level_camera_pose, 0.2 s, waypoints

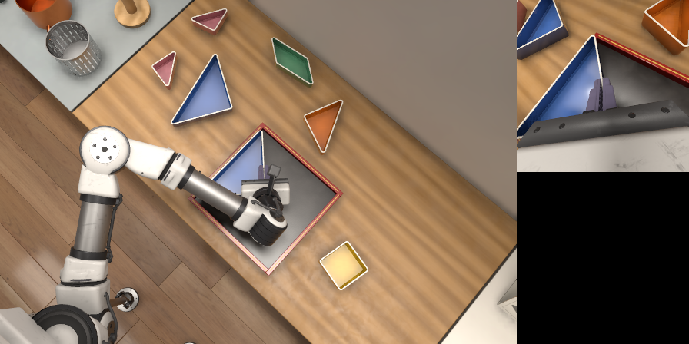R 10 1097 264, -3 70 71, 100 0 4, 3. Base. Camera 1149, 0 97 23, 100 0 0
R502774316497570571600500504003 B500500500

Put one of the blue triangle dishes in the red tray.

R502776316497570572600501504000
